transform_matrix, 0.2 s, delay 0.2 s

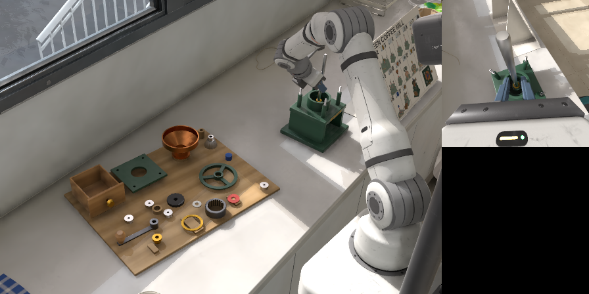R 561 -427 189, -14 -66 -74, -98 21 -1, 24. Base. Camera -281 953 1233, 52 -57 -64, -73 -69 2
matrix: -0.160 -0.978 -0.138 0.561 -0.724 0.211 -0.657 -0.427 0.672 -0.005 -0.741 0.189; gripper: 0.024
base: 0.000 0.000 0.000

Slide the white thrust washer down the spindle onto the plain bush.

matrix: -0.166 -0.976 -0.142 0.571 -0.722 0.218 -0.657 -0.366 0.672 -0.006 -0.741 0.236; gripper: 0.042
